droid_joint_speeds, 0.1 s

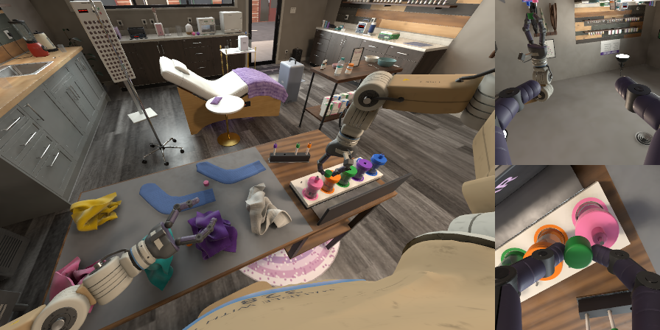R joints 112 64 -124 94 -74 10 64, 357 -472 1037, -1 3 -100, 57 82 2, 19, tips 0 -17 145, 0 18 146. L joints 37 42 -87 110 14 9 -48, 350 -1 1079, 35 -94 0, 94 35 0, 70, tips 0 43 146, 0 -43 146. Torso joints 637. Base. Head -22 46. Camera 90 -32 1508, 64 -26 -72, -38 -93 0

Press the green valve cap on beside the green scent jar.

[0.15, -0.14, -0.51, -0.70, 0.24, 0.34, -0.63, 0.97, 0.000, 0.000, 0.000, 0.000, 0.000, 0.000, 0.00, 0.00, 0.00, -0.01, 0.00, 0.01, 0.00, 0.44, 0.000, 0.000, 0.000, 0.000, 0.000, 0.000, 0.001, 0.000, 0.000, 0.00, 0.00, 0.00]
